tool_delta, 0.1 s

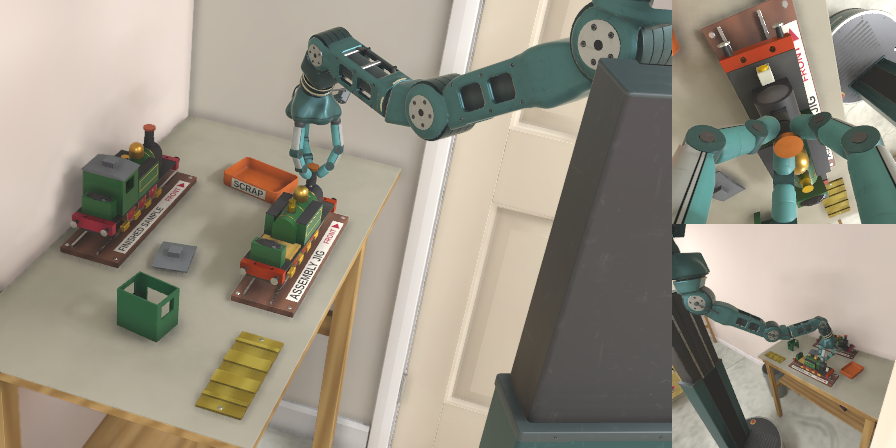R 65 870 1592, 9 98 -19, 39 -21 -90, 13, tips 0 -13 152, 13 7 153, -14 8 152. Base. Camera 1013, 7 52 85, 99 -12 0

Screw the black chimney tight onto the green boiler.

R500499503500500500487t501508496i490491494m508496497 B500500500
